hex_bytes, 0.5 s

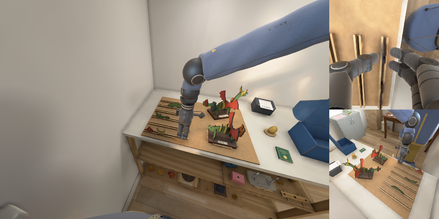R 104 499 396, -1 100 -2, -28 -2 -96, 20, tips 0 -22 176, 15 20 178, -15 20 178. Base. Camera 579, 0 64 77, 100 0 0

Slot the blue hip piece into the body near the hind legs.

7FE806893800800800DF2800800800800800800800800800800800800
